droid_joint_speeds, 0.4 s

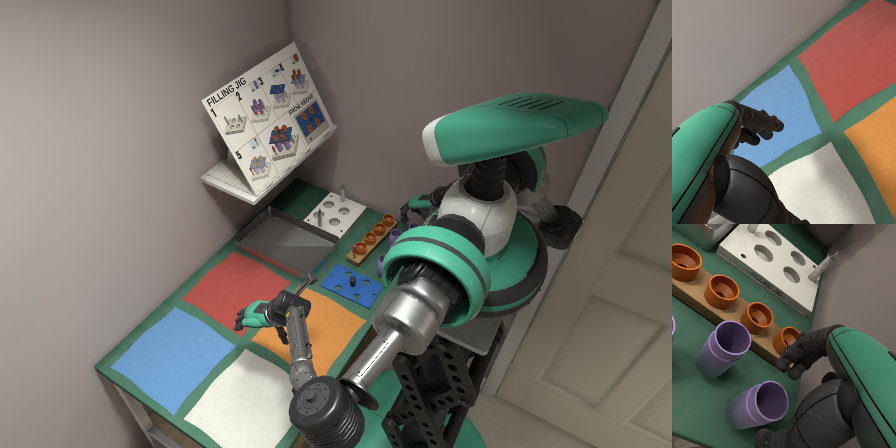R joints -45 16 25 120 35 -46 -10, 251 -390 87, 0 1 -100, 100 -9 0, 58, tips 15 11 125, 24 83 125, 6 83 125, -10 40 66, -22 39 59. L joints 29 82 -61 129 29 -51 67, 378 277 204, 0 -1 -100, -100 0 0, 96, tips 15 12 123, 21 -106 124, 4 -106 125, -13 -107 122, -28 -104 102. Torso joints 441. Base. Camera -124 797 1273, 36 -62 -70, -86 -51 1

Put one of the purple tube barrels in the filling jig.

[0.02, 0.00, -0.03, -0.07, -0.01, 0.05, -0.02, 0.40, 0.000, 0.000, 0.000, 0.000, 0.000, 0.000, 0.000, 0.000, 0.000, 0.000, 0.000, 0.000, 0.000, 0.000, 0.000, 0.00, 0.00, 0.00, 0.00, 0.00, 0.00, 0.00, 0.00, 0.000, 0.000, 0.000, 0.000, 0.000, 0.000, 0.000, 0.000, 0.000, 0.000, 0.000, 0.000, 0.000, 0.000, 0.000, 0.000, 0.000, 0.000, 0.000]
